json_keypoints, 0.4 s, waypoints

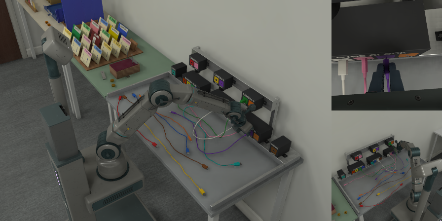R 686 -267 68, 50 2 -86, 2 -100 -1, 9. Base. Camera -365 -1210 1279, 41 67 -62, 84 -54 -2
{"arm": {"points": [625.4, -269.2, 171.9, 685.4, -252.8, 68.2, 685.9, -282.0, 68.0]}, "base": [0.0, 0.0, 0.000]}

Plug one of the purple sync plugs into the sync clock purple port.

{"arm": {"points": [639.5, -269.3, 167.8, 701.4, -258.0, 65.1, 701.6, -278.5, 65.0]}, "base": [0.1, 0.0, 0.000]}
